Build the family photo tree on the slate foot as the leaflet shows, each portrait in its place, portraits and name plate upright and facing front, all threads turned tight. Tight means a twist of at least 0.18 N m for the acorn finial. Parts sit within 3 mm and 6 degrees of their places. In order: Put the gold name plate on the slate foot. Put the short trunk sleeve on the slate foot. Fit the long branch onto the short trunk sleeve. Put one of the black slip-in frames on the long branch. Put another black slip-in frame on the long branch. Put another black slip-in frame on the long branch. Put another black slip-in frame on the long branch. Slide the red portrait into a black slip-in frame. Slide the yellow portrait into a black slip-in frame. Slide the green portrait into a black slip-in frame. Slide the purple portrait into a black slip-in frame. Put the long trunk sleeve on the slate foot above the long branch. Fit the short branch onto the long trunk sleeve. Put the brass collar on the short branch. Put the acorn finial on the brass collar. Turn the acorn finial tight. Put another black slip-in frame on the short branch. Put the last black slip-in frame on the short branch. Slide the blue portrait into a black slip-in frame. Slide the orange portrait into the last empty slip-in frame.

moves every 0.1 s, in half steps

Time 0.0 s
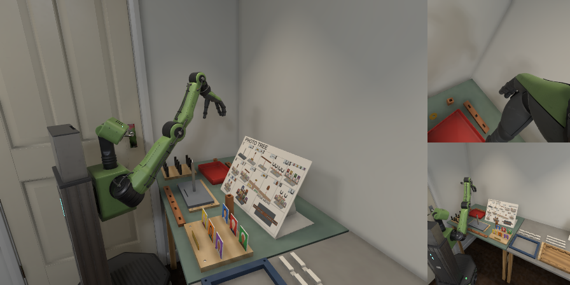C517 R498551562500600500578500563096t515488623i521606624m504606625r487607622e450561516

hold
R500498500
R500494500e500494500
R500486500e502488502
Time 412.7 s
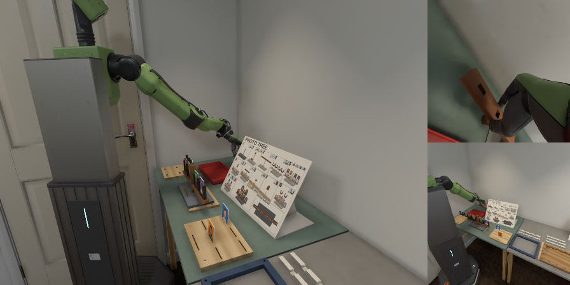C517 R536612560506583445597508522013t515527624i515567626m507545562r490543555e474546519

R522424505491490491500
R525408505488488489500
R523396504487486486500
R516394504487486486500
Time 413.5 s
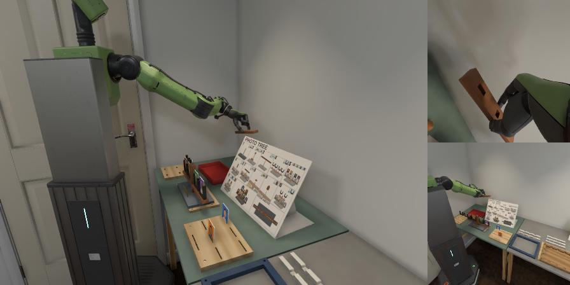C517 R542571562532569435591497541013t515528624i516567626m507545562r490543555e486531511

R456424489476480489500t503528490i504471489
R437450481474478493500t503531488i505469487
R423486473474476497500
R415516464476474503500
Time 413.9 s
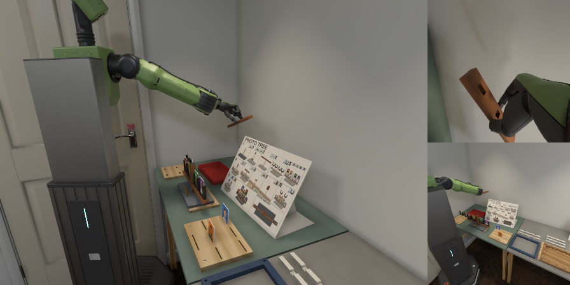C517 R530559558548554431582499557013t515528624i515566625m507545562r490543555e490526504

R413542454477478508500
R419554448480482512500
R424560444485486515500
R426560440487488516500
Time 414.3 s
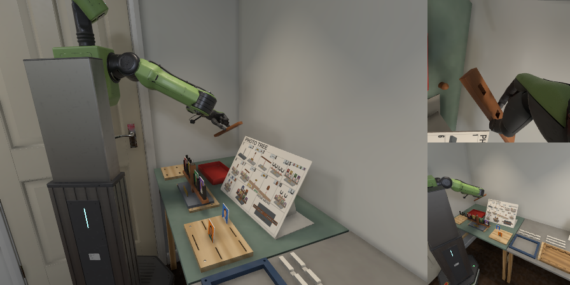C517 R514568548555548432572514568013t515528624i515566625m507545562r490543555e488527494

R428558437489492517500
R430554433490494517500
R429548431490494517500
R430544429490496517500
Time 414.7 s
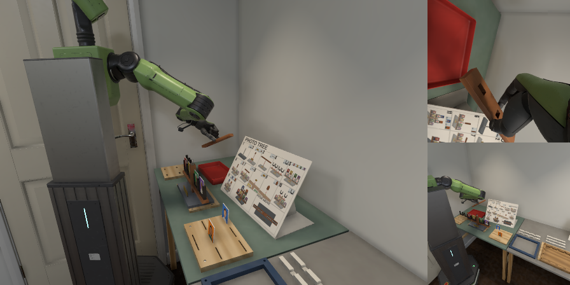C517 R499579533554549432565527571013t515528624i515566625m507545562r490543555e485529484

R430536424490498517500
R429530422491498520500
R429522422491500520500
R431516423492502518500
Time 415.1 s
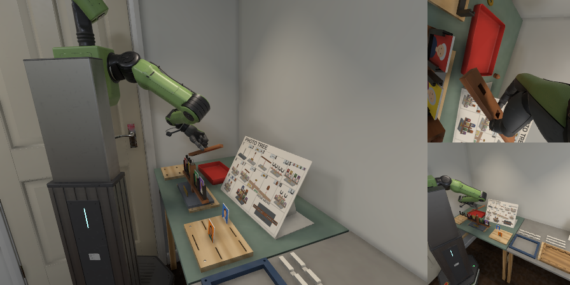C517 R484586517549551429559540570013t515528624i515566625m507545562r490543555e481529472

R440510430491502516500
R450504442492502514500
R462502458494502510500
R474500472496502507500t502524492i504476492
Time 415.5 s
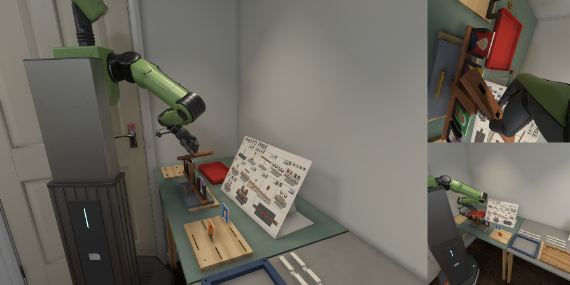C517 R474587505543552427555549568013t515528624i515566625m507545562r490543555e477526464

R487500486t502516496i503484496
Rt501515496i502485496
hold
Rt501515496
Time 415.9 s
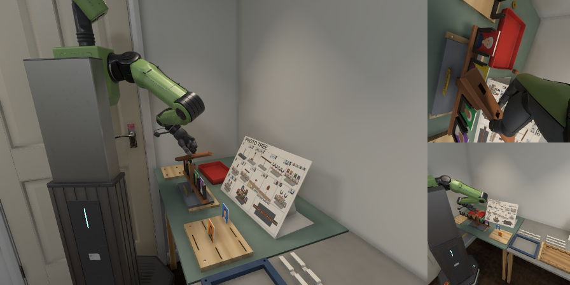C517 R472587502542552426554551567013t515528624i515567626m507545562r490543555e476526462

hold
hold
hold
R498502499506508497500
R499502497515518494500
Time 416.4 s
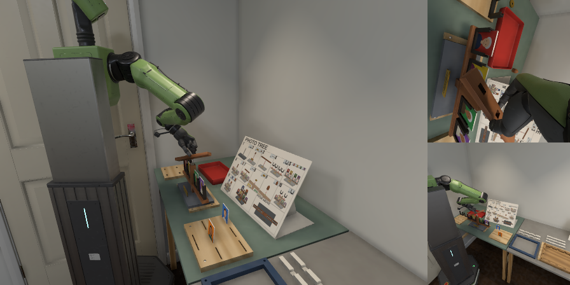C517 R472587502539554426558548566013t515528624i515567626m507545562r490543555e476526462

R499502497518520492500
R501502498518520492500
R501502498517520494500
R501502498516520493500
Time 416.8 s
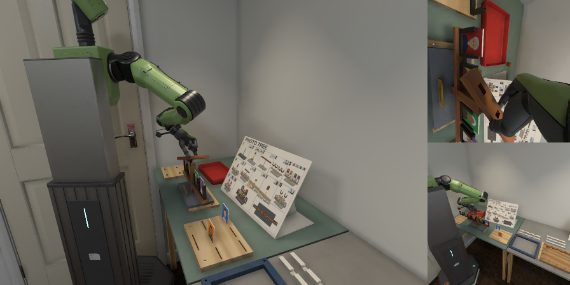C517 R471588501531562428570536562013t515528624i515567626m507545562r490543555e477524462

R499502497517520494500
R499502497518520492500
R499502497518520492500
R500504496517520494500
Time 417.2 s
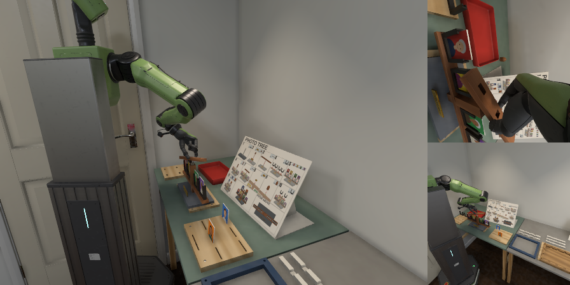C517 R471589501524570433580525554013t515528624i515567626m507545562r490543555e478523462

R500504496517520494500
R499504497518520492500
R499502497520520493500
R500502496519520495500
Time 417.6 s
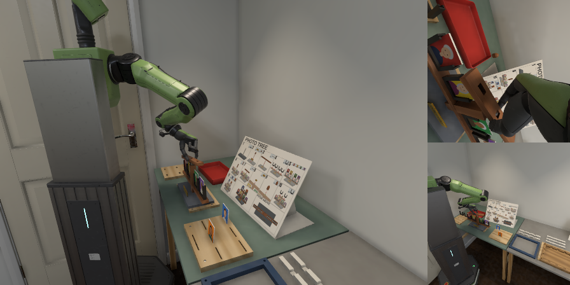C517 R471590501518578440589513544013t515528624i515567626m507545562r490543555e479522462

R502502497517522494500
R502502497516520495500
R501502498513512498500
R501504498507504499500
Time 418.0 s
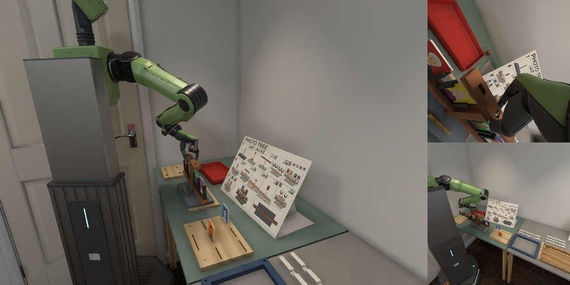C517 R471591500514583447593507535013t515528624i515567626m507545562r490543555e480519461

R503508499
R505508498
R504508497500500500500
R500508500
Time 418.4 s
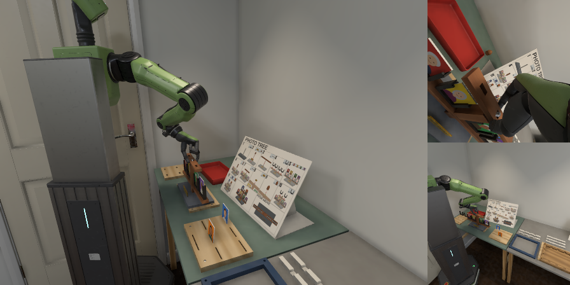C517 R472593500514584447594507535014t515527625i515567626m507545562r490543555e480518461

Rt501519494i503482494
R499504502500500500500t501515496i503485496
hold
hold
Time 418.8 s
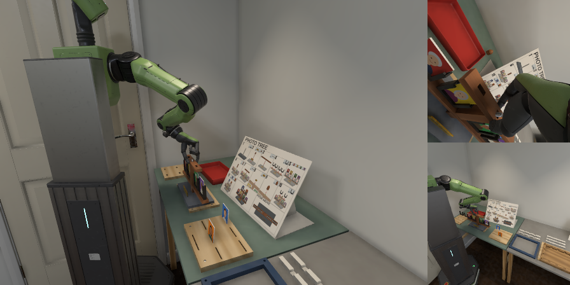C517 R472593500513584447594507534014t515527625i516567626m507545562r490543555e479519461

hold
R498502499500498500500
R500504500
R500504500
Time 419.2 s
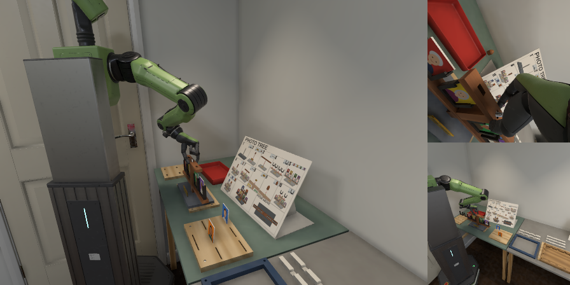C517 R472594500513584447593508535014t515527625i516567626m507545562r490543555e479519461

R500504500500500500500
hold
Rt502516496
Rt502519494i502482494
Rt503522493i503479493
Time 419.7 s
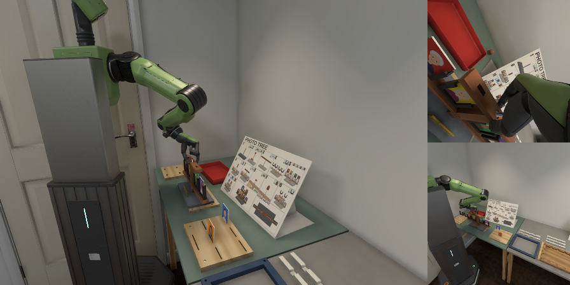C517 R472594500513584447593508535013t515527624i515567626m507545562r490543555e479519460

Rt503525492i503476492
Rt502517495i502484495
Rt502520494i503481494
R498500499500498500500t501516496i502485496
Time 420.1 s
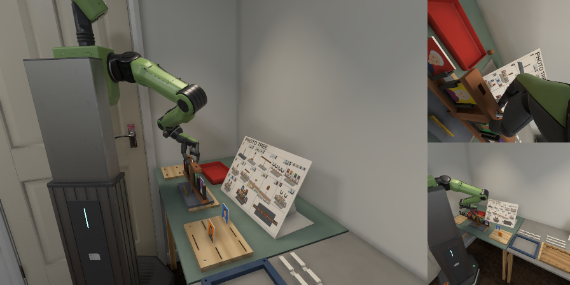C517 R472594500513584447593508535013t516527624i515566625m507545562r490543555e479519460

R498500499499496502500
hold
hold
hold
R500502500
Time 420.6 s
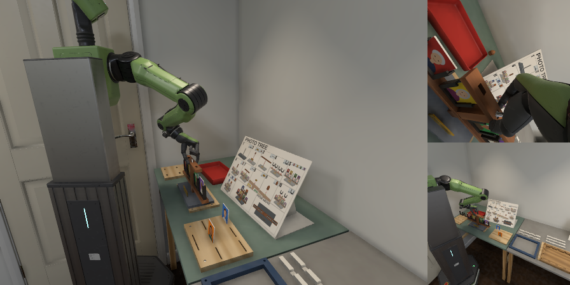C517 R472594500513584447593509537014t516527625i515567626m507545562r490543555e479518461

hold
hold
Rt502520494i503480494
R500500500502498501500t502523492i504477492
Rt503526491i505475491
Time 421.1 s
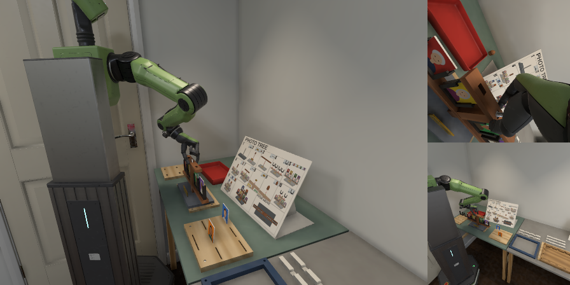C517 R472594500513584447592509537013t516527624i515567626m507545562r490543555e480518461

Rt502524492i504476492
Rt501520494i502481494
Rt502523493i502477492
Rt502521493i503479493
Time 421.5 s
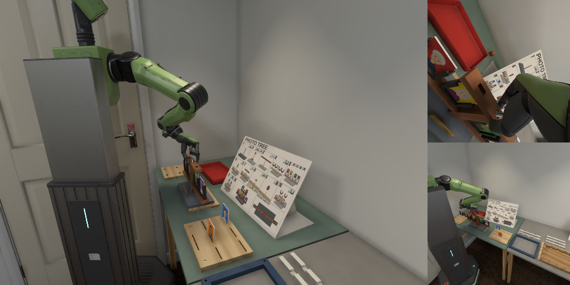C517 R472594500513584448592509537013t516527624i515566626m507545562r490543555e480517461

Rt501515496i502485496
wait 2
Rt500508498i501492498
Rt500501500i500499500
Rt500499500i500501500
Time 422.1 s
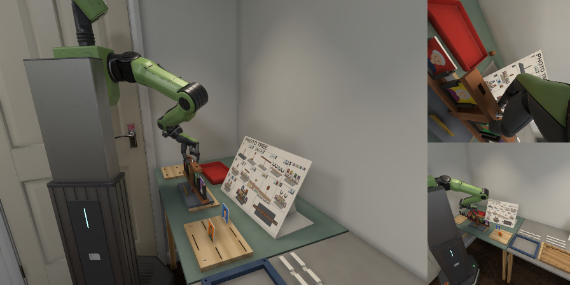C517 R472594500513584448592509537015t516526625i515568626m507545562r490543555e480518461

Rt500498500i500503500
Rt500497500i500504500
Rt500493500i500507500m500499503r500499503
Rt500493500i501507500m500499507r500499505
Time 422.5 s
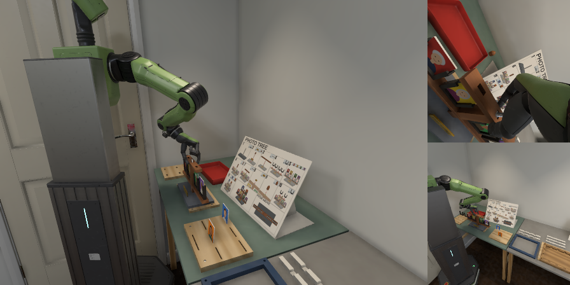C517 R472594500513584448592509537023t516521625i515574626m507544564r490543557e480518461

Rm500498507r500499505
Ri500501500m500500506r500499505
Rm500500505r500499505
R500492500497498498500r500499504
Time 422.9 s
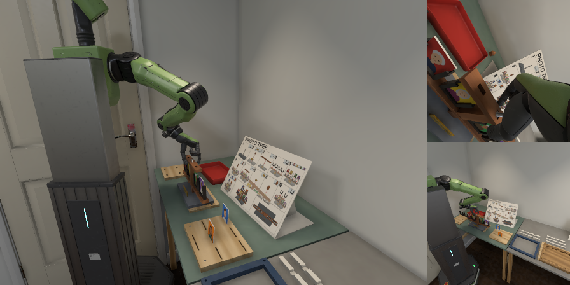C517 R472594500513584447592509537027t515517625i515576626m507543572r490541564e480518461

R499476502490494494500r500499503
R501470503484488496500m500500501
R503478502478480499500
R505486503473474503500
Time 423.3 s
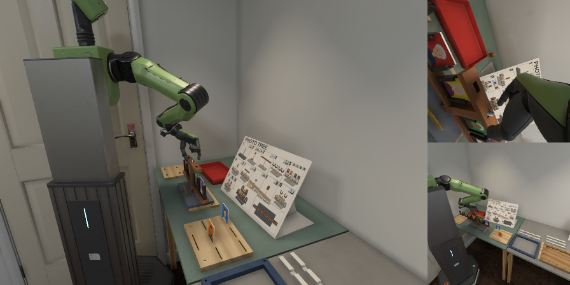C517 R473589500521576439588513546027t516517625i515576626m507543574r490540566e481518462

R506490501472472505500
R504492500474474506500
R506492501474474506500
R506492501476474505500
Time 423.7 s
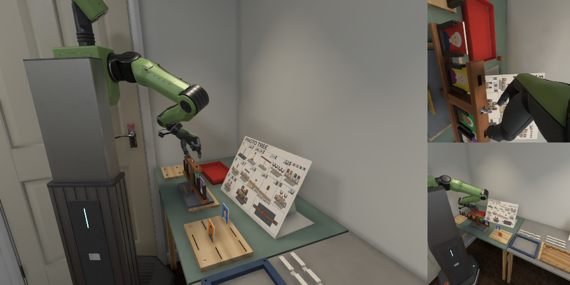C517 R474587500531564430576527558027t516517625i515576626m507543574r490540566e481520463

R506494501481478505500
R504496500485484503500
R502496501489488503500
R500498500495492502500
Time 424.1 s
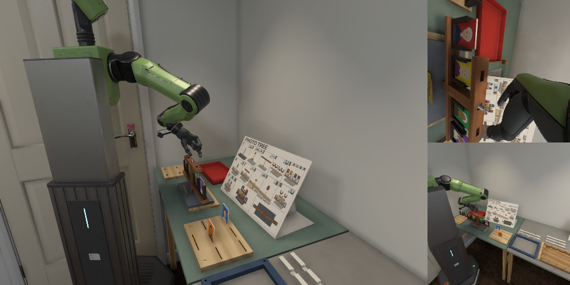C517 R476585500537558428568535564027t516517625i515576626m507543574r490540566e481519464

R500498500
hold
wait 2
Ri500502500
Rt499493501i500509501
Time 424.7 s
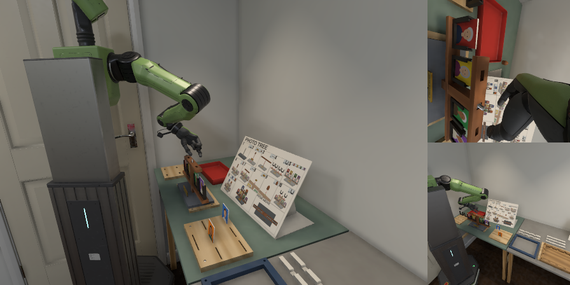C517 R476585500538558428568536564028t515517625i515577626m507543574r490540566e482519465

Rt499483501i500519501
Rt500475499i501524498
Rt501478497i501518496
Rt500487497
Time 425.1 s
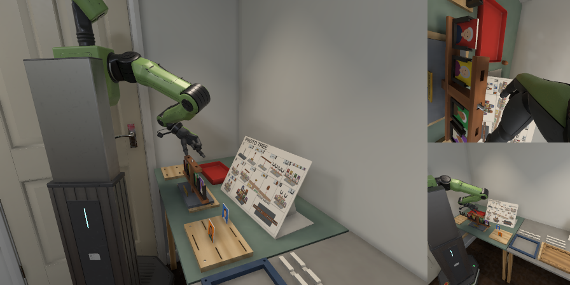C517 R476585500538558428568536564066t515491624i515600626m507543574r490540566e482519465

hold
hold
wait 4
B500500508
B500500524
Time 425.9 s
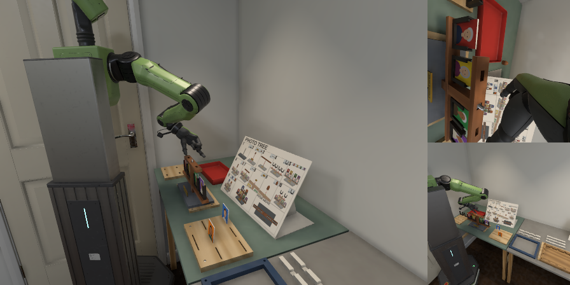C517 R476585500538558428568535564069t515488623i515601625m507543574r490540566e482519465

R499500502 B500500543
B500500555
R500500504 B500500559
B500500553
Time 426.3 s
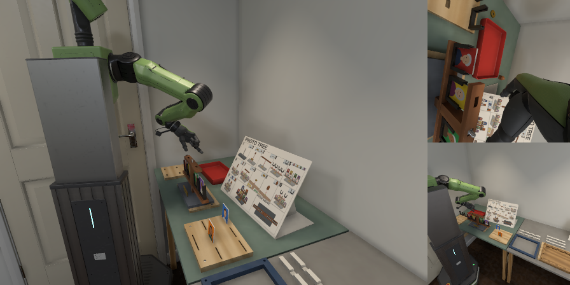C517 R473585516548558434558536574069t515488623i515601625m507543574r490540566e484519482

B500500540
B500500521
R500500497
R501500496
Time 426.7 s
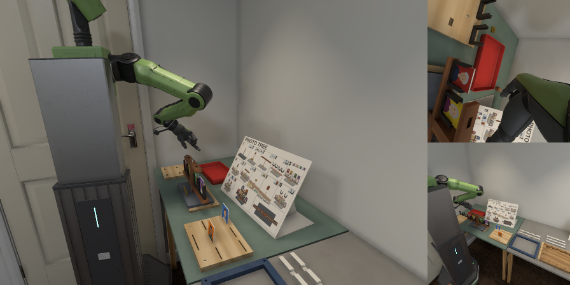C517 R470585524553558438552536578069t515488623i515601625m507543574r490540566e484519491

R500500497
hold
hold
hold
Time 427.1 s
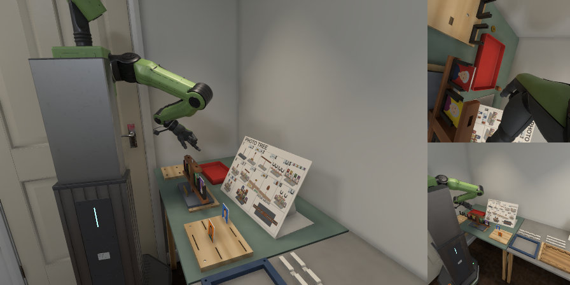C517 R471585524553558438552536578069t515488623i515601625m507543574r490540566e485519490

hold
hold
hold
R502512518507502501500t500509501i499497500
R505526539516506503500t500516501i499489500
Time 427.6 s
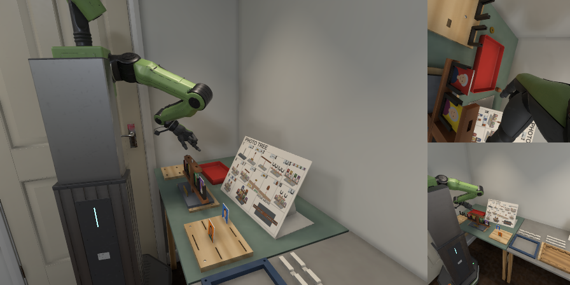C517 R471587526552560439553533578062t515493624i515597626m507543574r490540566e484519491

R509538562526510504500t500516498
R511544577532512507500t500512492i500495498
R513542587536514508500t501513484i500492487
R513538590536514508500t501510486i501489482
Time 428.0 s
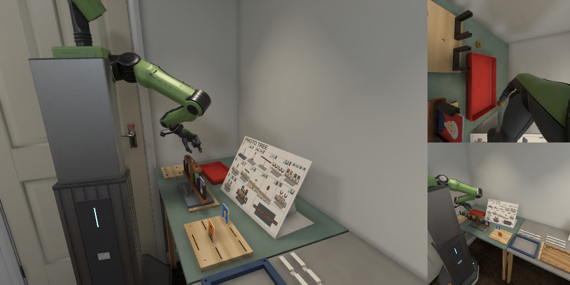C517 R473597543543575450559518579035t516513612i515583619m507543574r490540566e482526494

R513534590534512510500t501510491i502490485
R516530590536512511500t500504496
R516526593536512511500t500503499i500497499
R518522594536512511500t500501499i500498499
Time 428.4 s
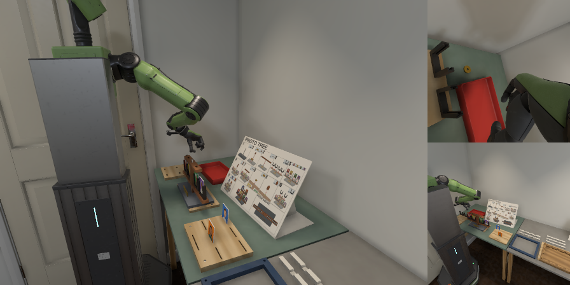C517 R476604563533589467566504575025t516519607i516575608m507543574r490540566e480532499

R518520594535512512500t501507499i501493498m500500498r500500498
R520520594535512512500t500502499i500497499m499500500r501500500
R522520592533512514500t500507498i501492498m500500498r500500498
R522526590532512515500t500497500i500502501m500500501r500500501
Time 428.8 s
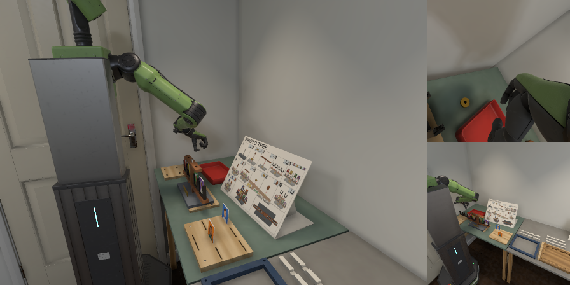C517 R479609584521597487573493568016t516525605i517569606m506543572r490540564e476539506

R520542580529510518500t500497501
R519558566525508520500
R512566538515504516500t500498501
R503566511506500514500
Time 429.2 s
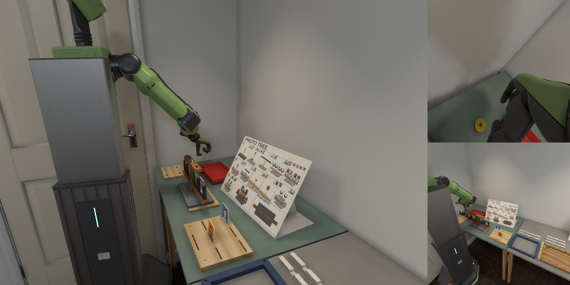C517 R481622596508600500577494564022t516521606i517573607m506543574r490540566e469547511

R500552497502500510500
R500536494502500507500
R499518499
hold
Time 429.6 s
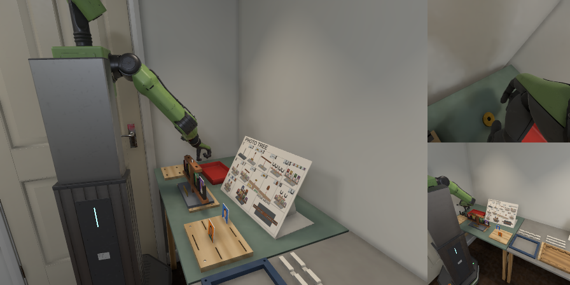C517 R481629595503600501577497564022t516520607i517573607m506543574r490540566e465551511

hold
hold
hold
R500518497499500501500
R501536499499500504500
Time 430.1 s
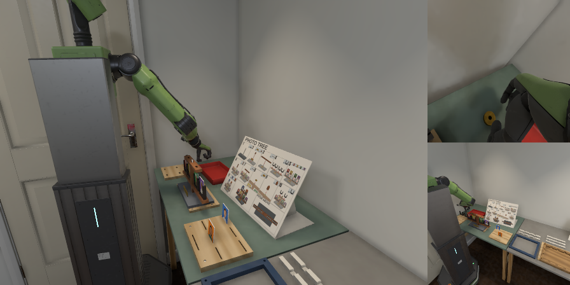C517 R481631595502600500577498564023t516520607i517573607m506543574r490540566e465552511

R501544499500498506500
R501542499500498506500
R501532499
R500520500500500503500
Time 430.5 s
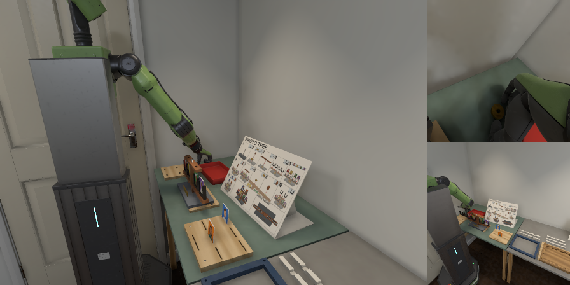C517 R481639595499600500577500564023t516520607i517573607m506543574r490540566e460555513

hold
hold
R500500500
Ri499501501
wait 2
Rt500505500i500495501
Ri501495500
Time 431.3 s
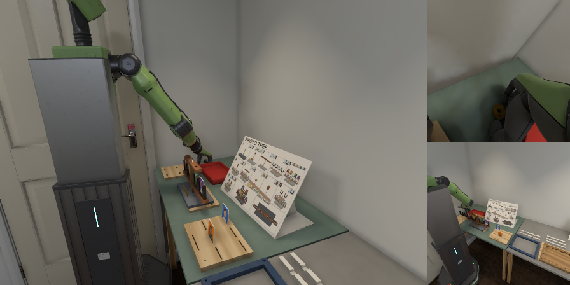C517 R481640595499600500576500564021t517521607i517572608m506543574r490540566e460555514

Ri501495500
Rt501502500i501495500
Ri500495500
Rt500502500i500495500
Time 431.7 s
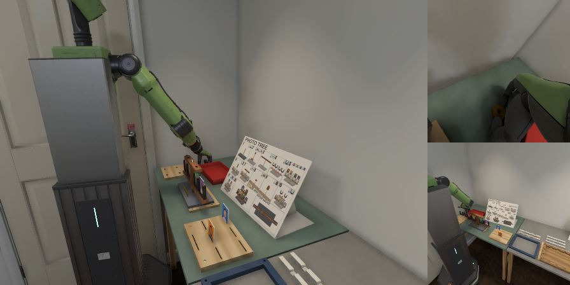C517 R481640595499600500577501564013t517526607i518565608m506543574r490540566e460555514

Rt500503500i500498500
Rt500501499i500498499
Rt500502498i500497498m500500498r500500498
Rm500500497r500500497
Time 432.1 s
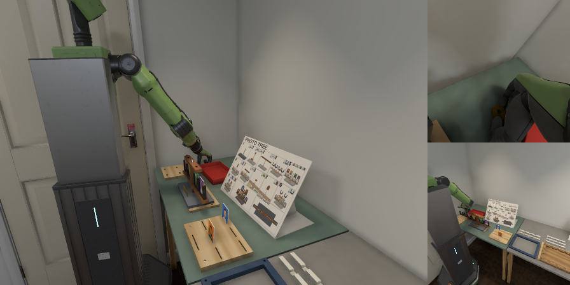C517 R481640595499600500577501564012t517527606i518564607m506543573r490540565e460555514

Rt500504499i501495499
Rt500504499m500500497r500500497
Rt500505499i501493498m500500497
Rt500505498m500500497r500501498
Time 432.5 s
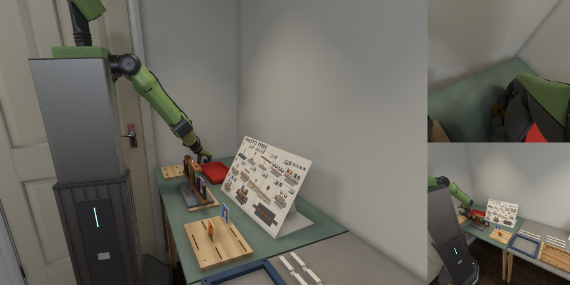C517 R481640595499600500577501564011t517527607i518565608m506543569r490540561e460555513

Ri501492497m500500498r500501498
R501488499500502500500t500506497i501491496m500501498r500501498
R503464497501502496500
R505434491501506493500t500508496i502490495m500501498r500501498
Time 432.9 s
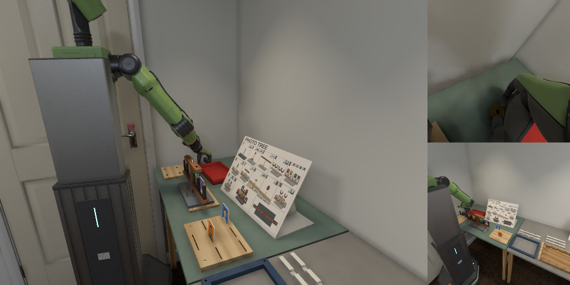C517 R481636595500600501577500564011t518528607i517564608m506544566r490542559e462554512

R507410480504514493500
R501400469507518493500t500509496i502489495m500500497r500501498
R490400461508518494500
R476402454508518494500
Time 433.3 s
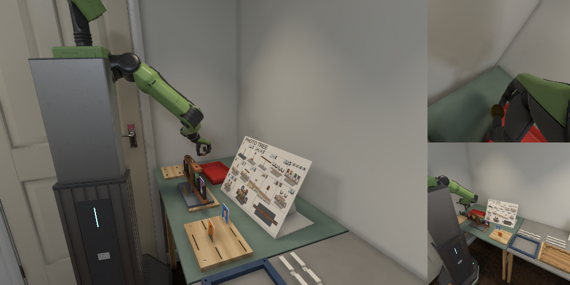C517 R482616589506600505584492554011t518528607i517564608m506544564r490543557e475541506

R465406452508516494500
R459418453508514497500
R460436458507510498500
R466452466504508498500
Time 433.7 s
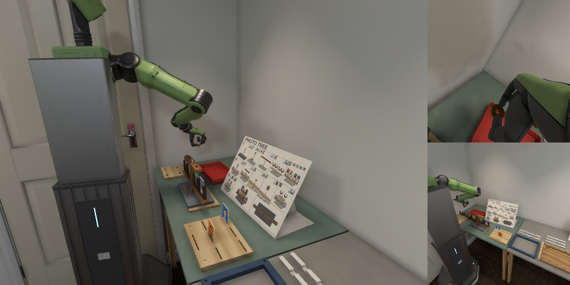C517 R474598579510599511588487545011t518528607i517564608m506544563r490543557e485525505

R475468474
R485482484500502500500
hold
hold
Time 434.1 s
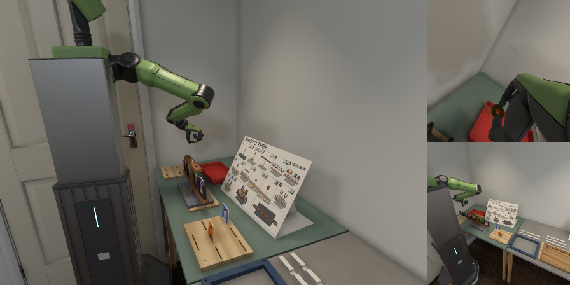C517 R471593576510599512589486543011t518528607i517564608m506544563r490543557e487521506

hold
hold
hold
R499494499
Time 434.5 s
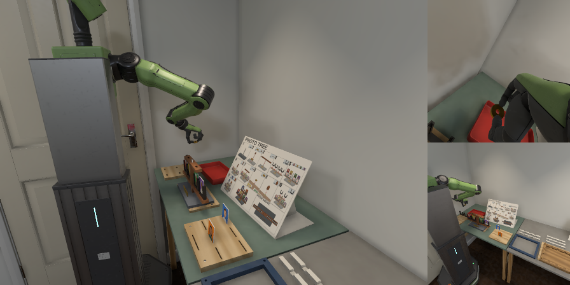C517 R471594576510599511589486543011t518528607i517564608m506544563r490543557e487521506

R499480499e500482500
R500466500e499466499
R501456501e500456500
R500458500e500458500
